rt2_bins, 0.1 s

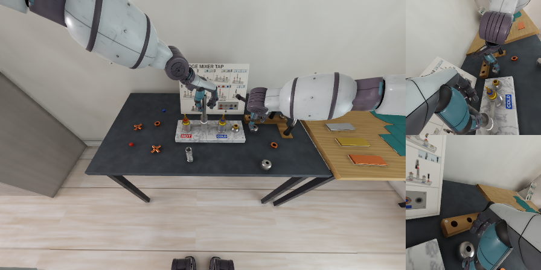R 740 -292 851, 1 -1 -100, 63 -77 2, 60, tips 21 18 153, 34 98 154, 9 99 155. L 720 -3 981, 0 -1 -100, -56 83 -1, 30, tips 21 -33 153, 33 -84 155, 9 -83 154. Base. Head 1 52. Camera 204 2 1408, 62 1 -78, 2 -100 0

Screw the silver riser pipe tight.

0 128 128 128 128 128 128 127 128 128 128 128 128 128 128 128 128 128 128 128 128 129 136 190 128 128 128 128 128 128 128 128 128 128 128 128 128 128
